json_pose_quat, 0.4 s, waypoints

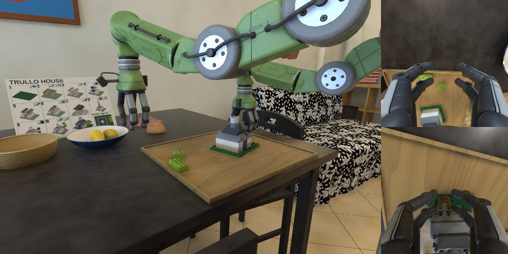R 461 -120 57, -1 -1 -100, -97 -24 2, 25, tips 18 -20 147, 18 21 146, -18 21 147, -18 -22 147. L 478 331 151, 0 0 -100, 100 1 0, 45, tips 19 31 147, 18 -30 147, -18 -30 147, -18 30 147. Base. Camera -137 540 303, 80 -54 -26, -56 -83 -1
{"right": {"position": [0.461, -0.120, 0.057], "rotation": [0.008, 0.788, -0.616, -0.001], "gripper": 0.025, "thumb": [0.018, -0.020, 0.147], "index": [0.018, 0.021, 0.146], "middle": [-0.018, 0.021, 0.147], "ring": [-0.018, -0.022, 0.147]}, "left": {"position": [0.478, 0.331, 0.151], "rotation": [0.000, 0.703, 0.711, -0.001], "gripper": 0.045, "thumb": [0.019, 0.031, 0.147], "index": [0.018, -0.030, 0.147], "middle": [-0.018, -0.030, 0.147], "ring": [-0.018, 0.030, 0.147]}, "base": [0.000, 0.000, 0.000]}

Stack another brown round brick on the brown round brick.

{"right": {"position": [0.461, -0.120, 0.055], "rotation": [0.003, 0.787, -0.617, 0.002], "gripper": 0.024, "thumb": [0.018, -0.021, 0.147], "index": [0.018, 0.020, 0.146], "middle": [-0.018, 0.010, 0.143], "ring": [-0.018, -0.008, 0.143]}, "left": {"thumb": [0.019, 0.030, 0.147], "index": [0.018, -0.031, 0.147], "middle": [-0.018, -0.030, 0.146]}}
